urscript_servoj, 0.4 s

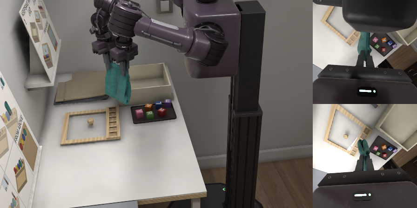R joints 121 35 -118 107 -71 27 28, 456 -134 269, -7 8 -99, -74 -67 0, 7. L joints 115 7 -101 107 -71 16 143, 389 -60 270, 7 -7 -99, -74 -67 0, 5. Torso joints 787. Base. Camera 273 1556 1096, 0 -85 -52, -100 4 -5
servoj([2.1168, 0.6067, -2.0538, 1.8637, -1.2408, 0.4670, 0.4865]) # right
rq_move(238) # right
servoj([2.0052, 0.1307, -1.7688, 1.8629, -1.2455, 0.2880, 2.4942]) # left
rq_move(243) # left
set_torso([0.787])
set_base([0.000, 0.000, 0.0000])

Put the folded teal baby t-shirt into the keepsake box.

servoj([2.1174, 0.6068, -2.0531, 1.8650, -1.2410, 0.4663, 0.4882]) # right
rq_move(243) # right
servoj([2.0057, 0.1328, -1.7689, 1.8647, -1.2454, 0.2880, 2.4924]) # left
rq_move(255) # left
set_base([-0.004, -0.014, -0.2456])
